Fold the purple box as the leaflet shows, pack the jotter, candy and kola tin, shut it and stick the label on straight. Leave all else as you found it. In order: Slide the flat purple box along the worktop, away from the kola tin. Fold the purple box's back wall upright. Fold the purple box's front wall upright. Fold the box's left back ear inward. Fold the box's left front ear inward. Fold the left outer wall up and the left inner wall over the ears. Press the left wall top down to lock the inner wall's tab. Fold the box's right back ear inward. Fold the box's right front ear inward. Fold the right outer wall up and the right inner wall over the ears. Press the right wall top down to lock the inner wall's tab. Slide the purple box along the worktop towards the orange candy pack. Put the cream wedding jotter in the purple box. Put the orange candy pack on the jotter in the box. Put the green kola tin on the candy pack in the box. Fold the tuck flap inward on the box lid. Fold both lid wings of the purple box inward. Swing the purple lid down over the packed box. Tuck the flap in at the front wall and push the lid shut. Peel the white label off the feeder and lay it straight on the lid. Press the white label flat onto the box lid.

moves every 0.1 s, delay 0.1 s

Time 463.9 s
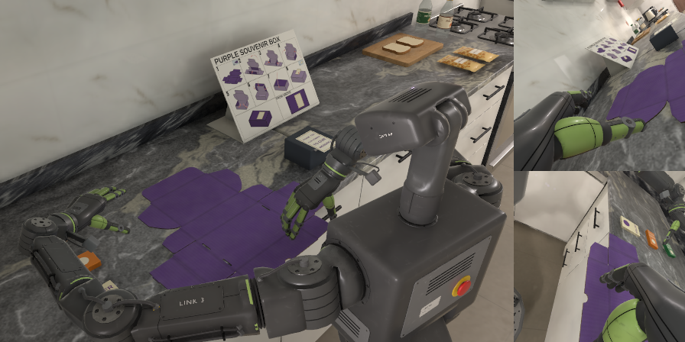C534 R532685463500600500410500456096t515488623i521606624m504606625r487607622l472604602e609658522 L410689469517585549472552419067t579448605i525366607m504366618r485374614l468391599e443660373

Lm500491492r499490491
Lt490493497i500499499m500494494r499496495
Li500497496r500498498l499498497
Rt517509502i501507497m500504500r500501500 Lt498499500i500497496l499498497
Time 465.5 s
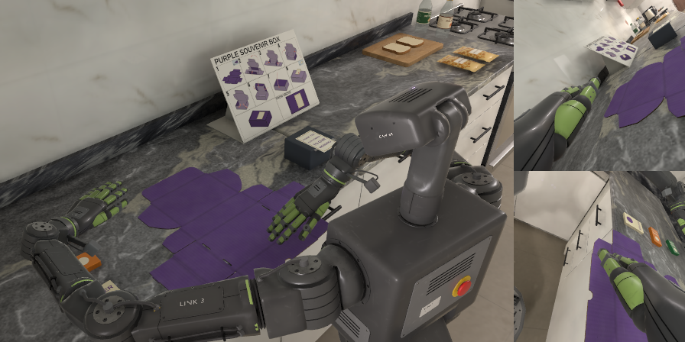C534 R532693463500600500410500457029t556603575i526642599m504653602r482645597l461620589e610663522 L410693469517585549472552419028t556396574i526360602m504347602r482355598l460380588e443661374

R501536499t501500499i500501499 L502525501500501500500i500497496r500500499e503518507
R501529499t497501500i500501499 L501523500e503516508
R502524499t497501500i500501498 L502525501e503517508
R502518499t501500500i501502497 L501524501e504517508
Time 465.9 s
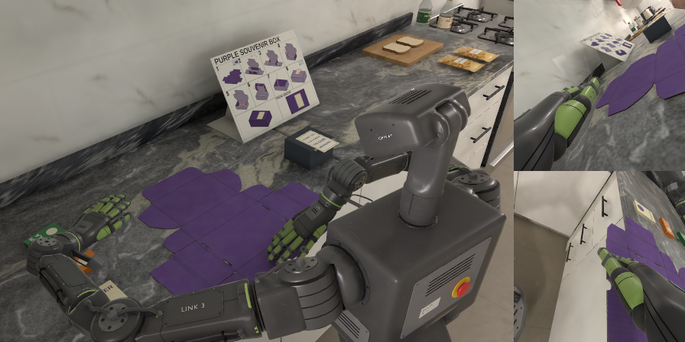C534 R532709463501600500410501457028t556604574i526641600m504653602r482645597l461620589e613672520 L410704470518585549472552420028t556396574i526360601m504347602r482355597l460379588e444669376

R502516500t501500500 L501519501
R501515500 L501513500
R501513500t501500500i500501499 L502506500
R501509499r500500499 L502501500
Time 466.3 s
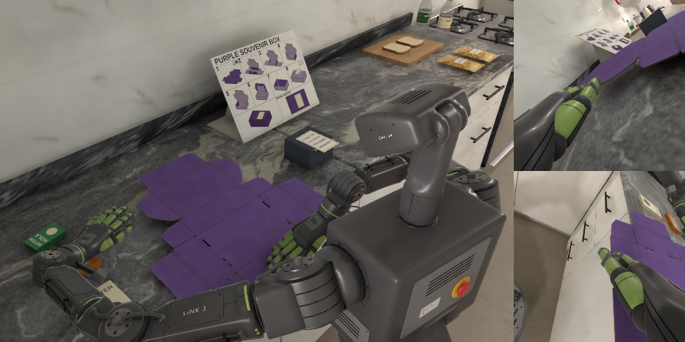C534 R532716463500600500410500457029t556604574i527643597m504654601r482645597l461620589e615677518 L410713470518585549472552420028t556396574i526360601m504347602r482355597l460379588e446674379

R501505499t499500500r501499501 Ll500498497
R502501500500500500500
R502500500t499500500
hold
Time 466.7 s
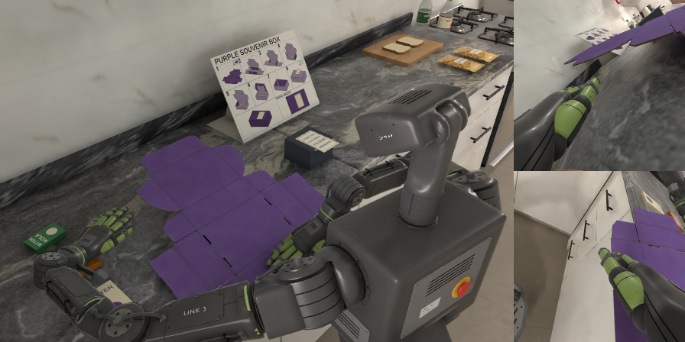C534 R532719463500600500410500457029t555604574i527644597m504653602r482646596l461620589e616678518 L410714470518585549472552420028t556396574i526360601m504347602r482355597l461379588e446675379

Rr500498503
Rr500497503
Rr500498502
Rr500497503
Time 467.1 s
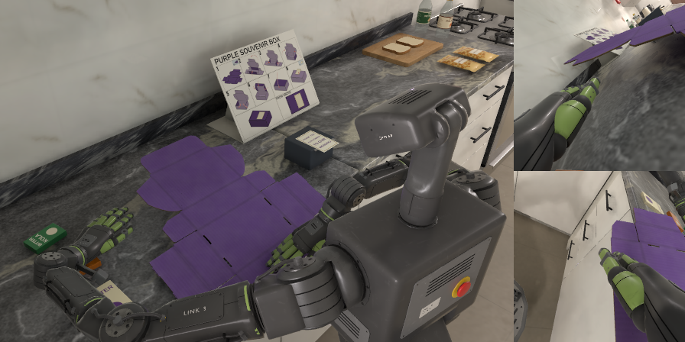C534 R532719463500600500410500457030t555604574i527644597m504653602r482646596l461620589e616678518 L410714470518585549472552420028t556396574i526360601m504347602r482355597l461379588e446675379

hold
hold
L512499513499502501500
L523500527499503501500
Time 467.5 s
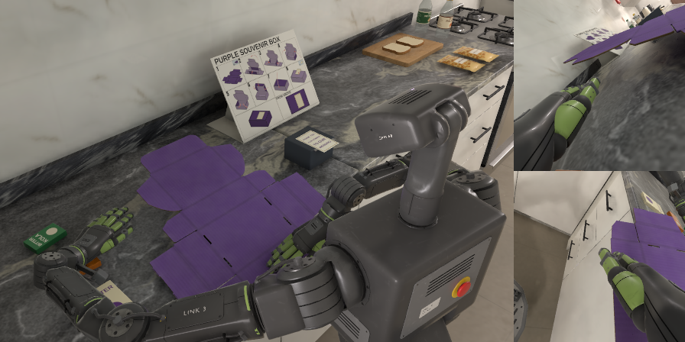C534 R532719463500600500410500457030t555604574i527644597m504653602r483645597l461620588e616678518 L410714470518585549472552420028t556396574i526359601m504347602r482355597l461379588e446675379

L529502534498504501500
L528502532498504501500
L528501532498503501500
R501497499 L527501531499503501500e501500519
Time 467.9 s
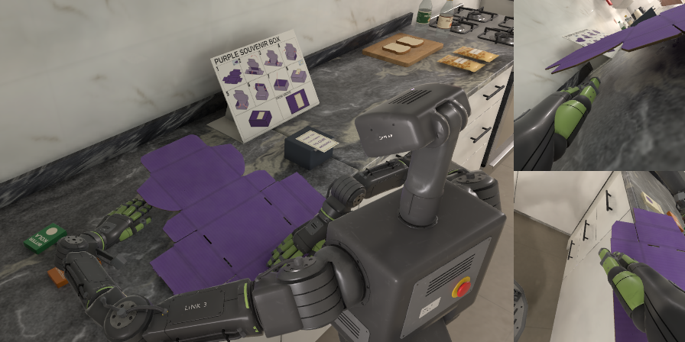C534 R532719463500600500410500457030t555604574i527644597m504653602r483645597l461621588e616678518 L420715483520587546467550420028t556396574i526359601m504347602r482355597l461379588e446676385

R500488499500501500500 L522501525499503501500
R500478499499502501500 L516500518499502501500
R500472500499503502500r499499501 L509499509
R500472500499503502500r500501499 Li501497496
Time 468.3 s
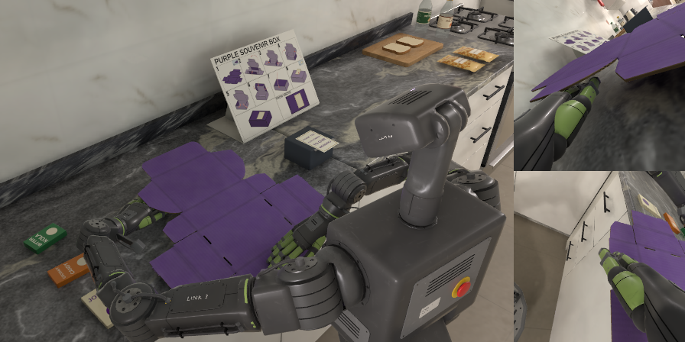C534 R532714463499600499409499458030t555604574i527644597m504653602r483643599l461621588e615676519 L429716494520588543463548420028t556396574i526359601m504347602r482355597l461379588e447676392

R495476500499504503500
R489482501499507505500l500502497 L501499499i501497495
R481490504498511507500r500501499 Li500496494
R476496506497513508500 Li500496494
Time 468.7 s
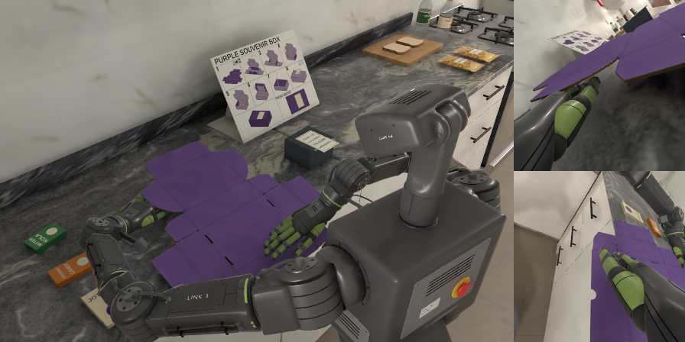C534 R529705463494600498407494465030t555604574i527644597m504653602r482644598l461621588e613673520 L430716494520588543463548420028t556396574i527359600m504347602r482355597l461379588e447677393

R473501508498513509500 Li500497494
R471504510499513510500 Li501497494
R468508512499514510500 Li501497494
R467511514499513510500 Li501498494
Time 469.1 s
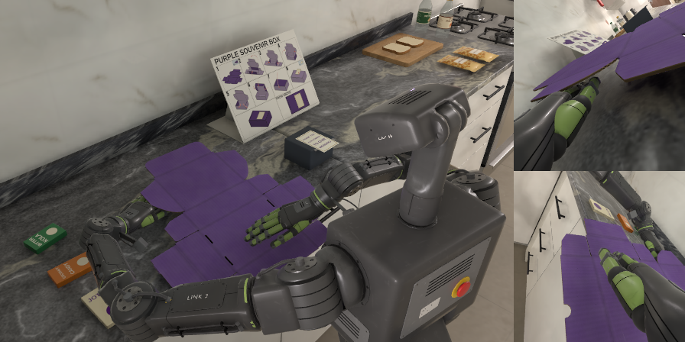C534 R517705467481598497403481484030t555604574i527644597m504653602r482645597l461621588e609679518 L430716495520588543463548420029t556396574i527357598m504347602r482355597l461379588e447677393

R466513515500513510500e488522489 Li500497493
R468514515500512509500 Li500499495
R480517509500508506500 Li500498497
R493520504 Li500499498
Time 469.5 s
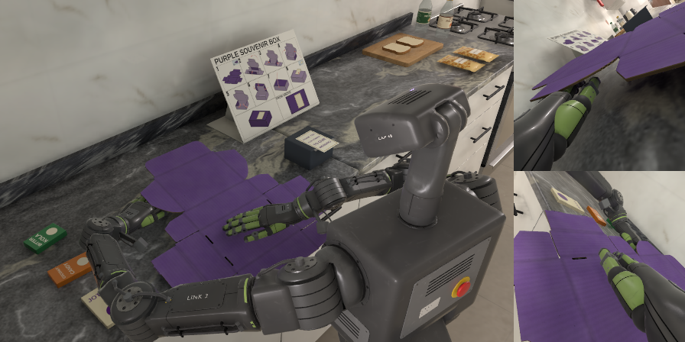C534 R502710474468595501405468503030t555604574i527644597m504653602r482645597l461621588e604688513 L430716495520588543463548420030t556396574i527355592m504347602r482355597l461379588e447677393

R500522501 Li500500499
R501521501 Li500500501
R501518501 L502496501502500499500i500500501
R502515500l499502497 L502493503503499499500i500500502
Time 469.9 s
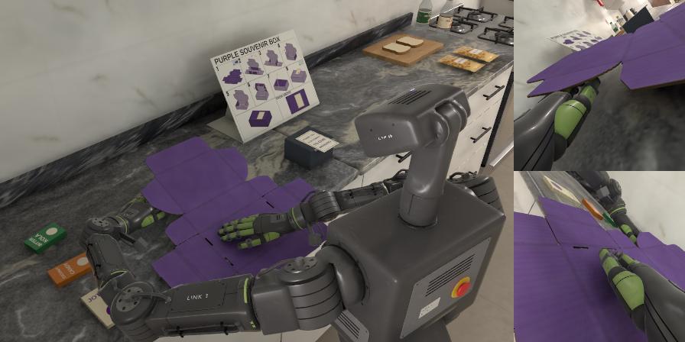C534 R499718475465594502406465505030t555604574i527644597m504655600r482646596l461621588e605694510 L430716494520588543463547420030t556396574i527355592m504347602r482355597l461379588e447677393

R502510500 L502492503503498499500
R502507500m500497504l499502497 L503490502503499499500i500500501
Rm501496505r501497503 L505483500502501499500t501500500
Rm501495506l499501497 L508475497501503499500i500502503
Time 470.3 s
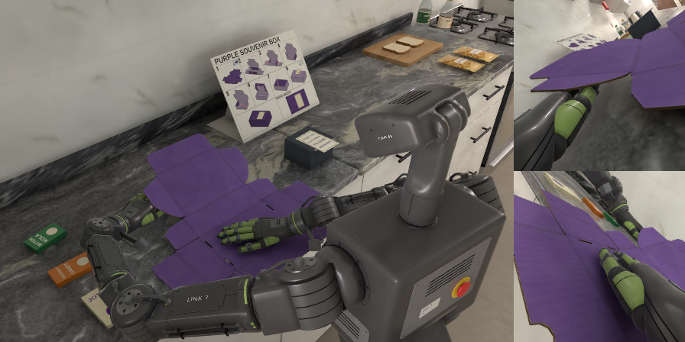C534 R499721475463593503407463505031t555604574i527645595m504656599r482647595l461622587e606696509 L430714496521586547465551422031t556397575i527355594m504347602r482355597l461379587e447677392

Ri500498502r501496504l499501497 L509471494500504500500t499499499
Rl499501496 L511471492500505500500t499498498
Ri500498502m501494506 L513472491500507500500
Ri499498503m501494507r500496504l499501497 L515474489500507500500
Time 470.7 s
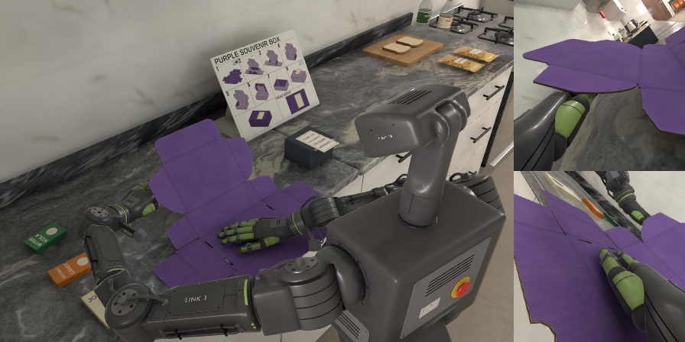C534 R499721475463593503407463505031t555604574i527644595m504656599r482646596l460623586e606696508 L434703494524585547461552424029t554396576i527357596m504347602r482355597l461378587e445674389

Ri499498503m500494507r500496505l500500501 L517476487500507500500t502500498e496488491
Ri499497503r500497504l501499503 L519479485500508500500t503500498
Ri499499501m500494507l501499502 L521481484500508500500
Ri500498501r500497504 L523486482499508499500t504501499
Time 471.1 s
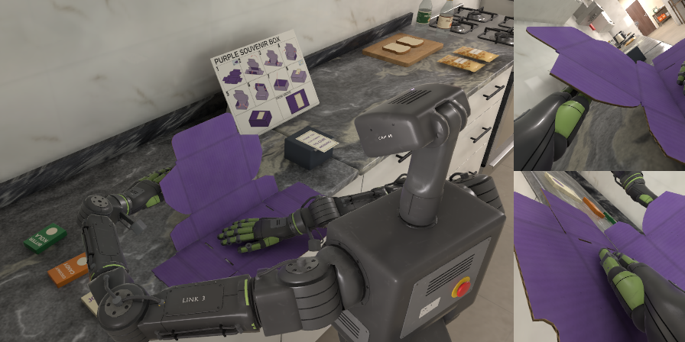C534 R499721475464593502407463505030t555604574i527644597m504654601r482645597l460623584e606696508 L440694489528585544453552429028t553395574i527357597m504347602r482355597l461378587e444669385

Ri500498502 L524491482495505497500t504501499l500499499
Rm500495506 L524495482490502495500l500500499
Ri499497503m500495505r500498503 L524499483485499493500
Rm501496504r501497503 L525502484482497491500t503501500l500499498
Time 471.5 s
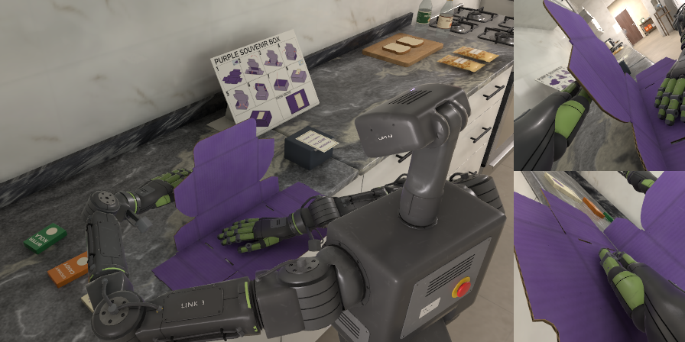C534 R499721475463593502407463505030t555604574i527643597m504654602r482645598l460623585e606696508 L450690481535587535450549429028t555395573i527357597m504347602r482355597l461378587e444667379

Rr501496504 L525504484480496491500
Ri500498502m501494506 L524505484479495491500t502501501e499490494
Ri500499502r500498502 L524505484479495491500t503502501
Rm500494506r500498502 L524506484480495491500
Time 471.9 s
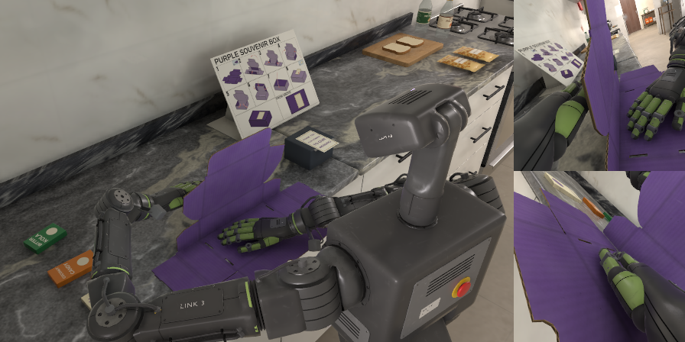C534 R499721475463593502407463505029t555604574i527643597m505654602r483644598l460623585e606696508 L460692473545588512460532414029t557396573i527357597m504347602r482355597l461377585e443663375

Ri499498503 L522508484480495492500t501501501
Rr500498502 L519509486481496494500t501501501
L517510488483497496500t500501501
L516510489486498497500
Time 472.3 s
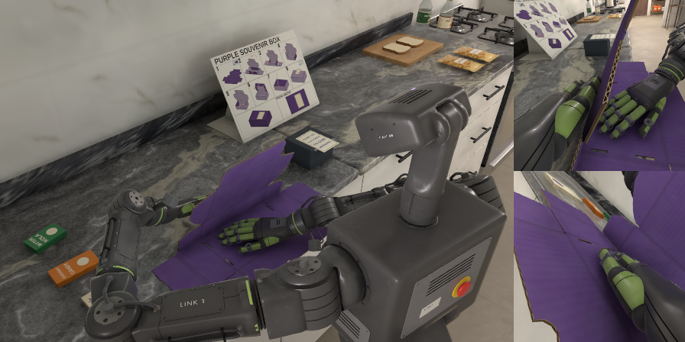C534 R499721475463593502407463505029t555604574i527643597m504653601r482645598l460623585e606696508 L469695465556582490469509405029t558396574i527357597m504347602r482355597l461377585e443662374

L512509490491500500500t499501502
Ri500498502 L507509492496503504500t500501502
L503509494502505507500
Rm500494507 L502508496506506508500
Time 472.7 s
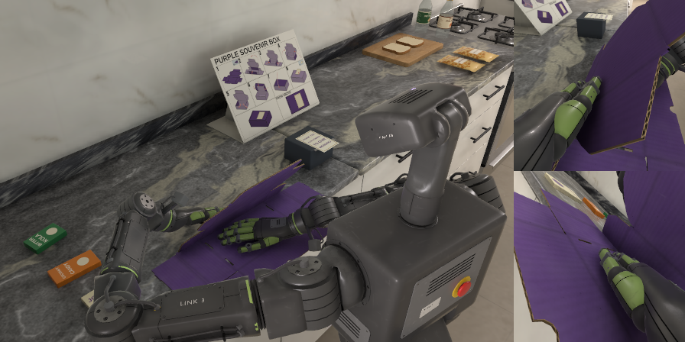C534 R499721475463593502407463505029t555604574i527643597m504653601r482645598l460623585e606696508 L474699461556580478470495405030t558397574i527357597m504347602r482355597l461377585e443662374

L500508497506506507500t499500501
L500508498506506507500t498499501
L500509498506505507500
L500509498505505506500t498499500i499501501
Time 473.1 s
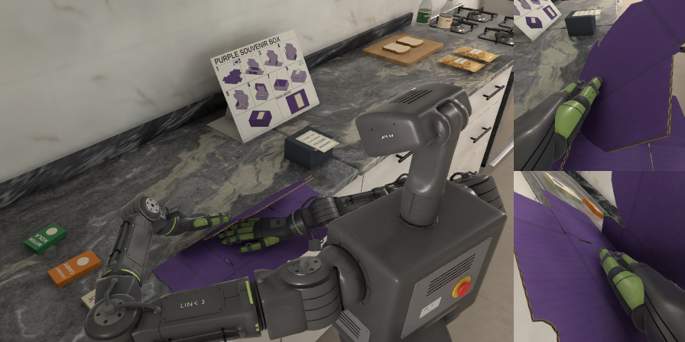C534 R499721475463593502407463505030t555604574i527643597m504654602r482645598l460623585e606696508 L473703460546587481462500408030t557397575i527356596m504347602r482355597l461377585e443662373

L500507498503504505500t497499500i499501502
Ri500499502r500499502 L501505499502503503500t498499500
L501504499501502502500t500500501
Lt499500501i499504504
